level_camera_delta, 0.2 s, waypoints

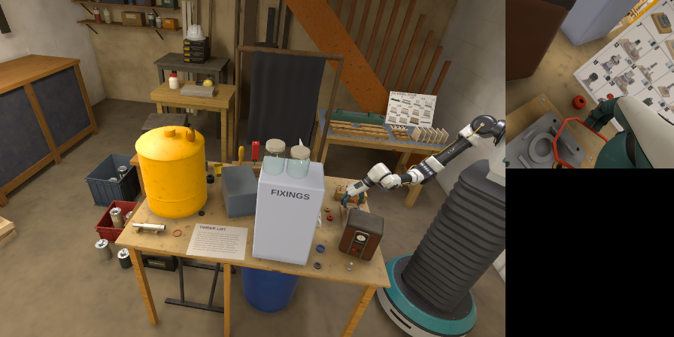R 562 953 1077, 6 100 8, -99 7 -11, 60, tips 15 9 124, 23 84 125, 6 84 125, -10 43 56, -22 42 51. Base. Camera 1038, 3 57 82, 100 -5 0

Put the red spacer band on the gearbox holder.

R532514472492530508486t501515499i500493500m500492499r500500500l501500500 B500500500
